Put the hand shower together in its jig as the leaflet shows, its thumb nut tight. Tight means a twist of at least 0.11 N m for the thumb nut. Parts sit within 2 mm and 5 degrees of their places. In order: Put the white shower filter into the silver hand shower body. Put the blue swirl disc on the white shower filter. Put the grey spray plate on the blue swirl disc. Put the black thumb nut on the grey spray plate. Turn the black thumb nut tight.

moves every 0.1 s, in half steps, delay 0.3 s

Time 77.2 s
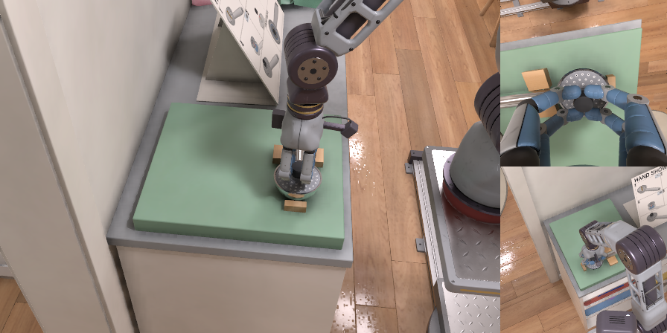C545 R522674418500600500467500406003t518490631i518509631m482509630r482492631e585540422

R500500500500618500500
R500500500502618499500
R500500500502618499500
R500500500501618502500
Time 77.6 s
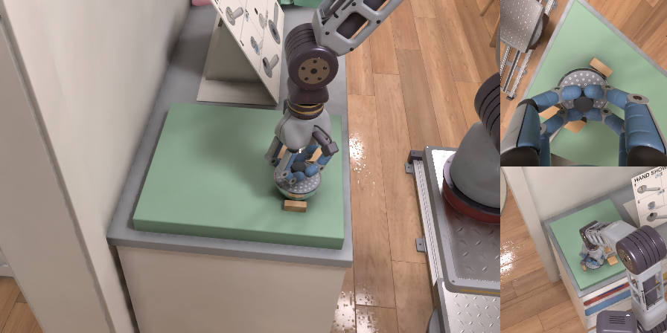C545 R522674419500600500405500469003t518490631i518509631m482509630r482491631e585540422

R500500500501618502500
R500500500500620500500
R500500500502620499500
R500500500502618499500
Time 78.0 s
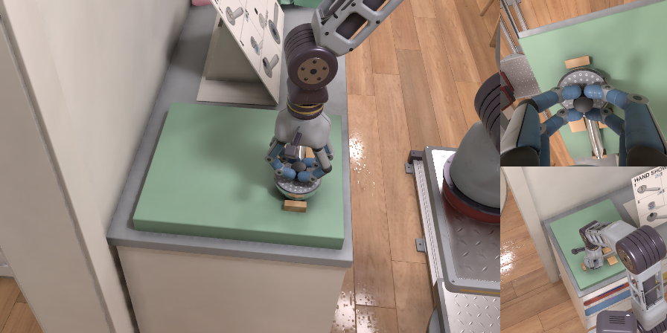C545 R522674419500600500408500539003t518490630i518509631m482509630r482491631e585540422

R500500500503618501500
R500500500501618502500
R500500500501618502500
R500500500500618500500
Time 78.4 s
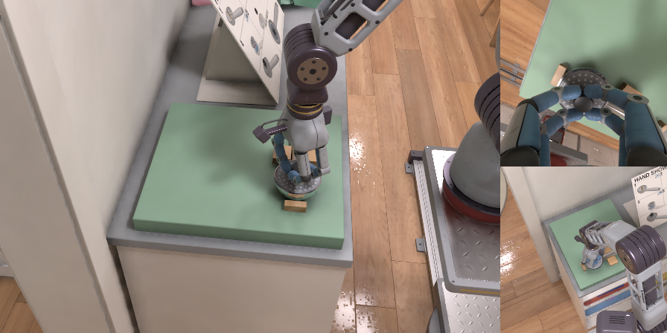C545 R522674419500600500475500597003t518490630i518509631m482509630r482491631e585540422

R500500500502620499500
R500500500502620499500
R500500500503616501500
R500500500501600502500
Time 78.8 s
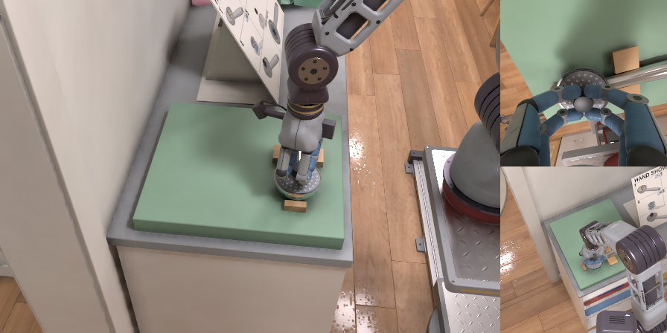C545 R522674419500600500554500584003t518490630i518509631m482509630r482491631e585540422

R500500500500578500500
R500500500500546500500
hold
hold
